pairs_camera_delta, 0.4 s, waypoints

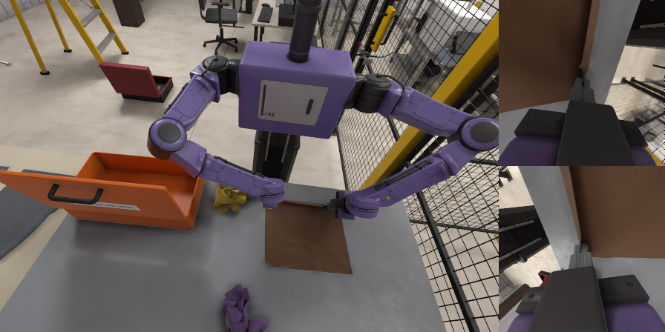R 86 127 904, 9 25 96, -15 96 -23, 2. L 323 158 892, -12 21 97, 15 -96 23, 3. Base. Camera 1657, 4 -62 -78

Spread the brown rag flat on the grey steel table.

R: position x=-1 y=-1 z=+0 rotation rx=-0.5 ry=+0.3 rz=+0.1 grip=+18 | L: position x=+3 y=+0 z=+0 rotation rx=-0.1 ry=+0.2 rz=-0.1 grip=+17 | base forward=+0 left=+0 turn_left=-0.1
